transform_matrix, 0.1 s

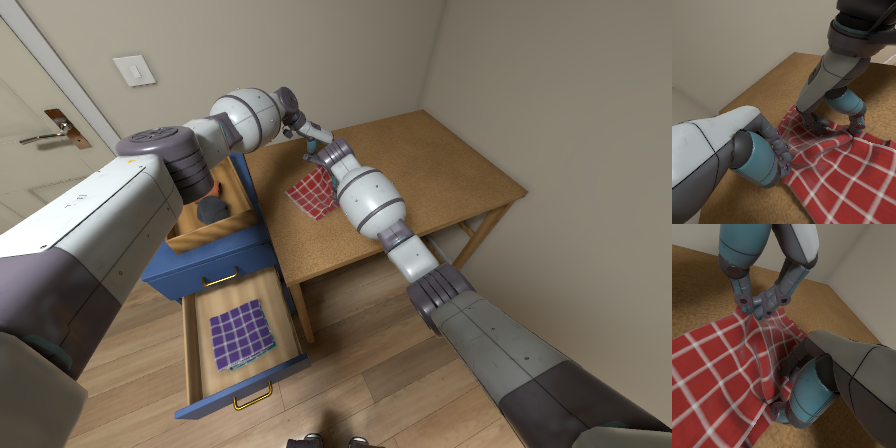R 826 20 825, -11 5 -99, 90 -41 -12, 47, tips 21 25 153, 30 92 154, 6 92 155. L 929 106 889, 0 1 -100, -33 95 1, 0, tips 21 -53 151, 30 -69 154, 6 -66 153. Base. Head 3 52. Camera 157 5 1493, 62 4 -78, 6 -100 0
right matrix: 0.416 0.903 -0.110 0.826 0.909 -0.413 0.053 0.020 0.003 -0.122 -0.993 0.825; gripper: 0.047; thumb: 0.021 0.025 0.153; index: 0.030 0.092 0.154; middle: 0.006 0.092 0.155
left matrix: -0.945 -0.327 0.001 0.929 -0.327 0.945 0.009 0.106 -0.004 0.008 -1.000 0.889; gripper: 0.000; thumb: 0.021 -0.053 0.151; index: 0.030 -0.069 0.154; middle: 0.006 -0.066 0.153
base: 0.000 0.000 0.000
head: 0.060 0.901

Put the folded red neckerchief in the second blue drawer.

right matrix: 0.416 0.903 -0.109 0.829 0.909 -0.413 0.054 0.016 0.004 -0.122 -0.993 0.824; thumb: 0.021 0.024 0.153; middle: 0.006 0.091 0.155
left thumb: 0.024 -0.072 0.144; index: 0.029 -0.054 0.148; middle: 0.007 -0.061 0.150
